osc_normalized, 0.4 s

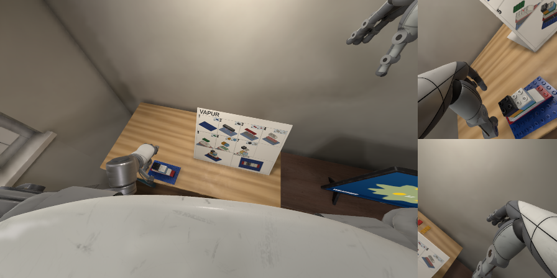R 510 -320 575, -1 -1 -100, 100 0 -1, 104, tips 9 -10 133, 25 112 135, 7 113 135, -11 113 131. L 355 299 129, 3 24 -97, -98 19 2, 40, tips 13 -12 129, 16 -88 130, 7 -47 80, -11 -43 71. Base. Head 6 60. Camera 148 6 764, 48 5 -88, 10 -100 0

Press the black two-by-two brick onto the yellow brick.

[0.003, 0.001, -0.001, 0.000, 0.000, 0.000, -1.00, 0.000, 0.000, 0.000, 0.000, 0.000, 0.000, 0.000, 0.000, 0.000, 0.000, 0.000, 0.000, 0.378, 0.237, 0.118, 0.000, 0.000, 0.000, -0.09, -0.007, 0.036, 0.007, -0.001, -0.073, 0.014, 0.000, 0.000, 0.000, 0.000, 0.000, 0.000, 0.000, 0.000, 0.000, 0.000, 0.000]
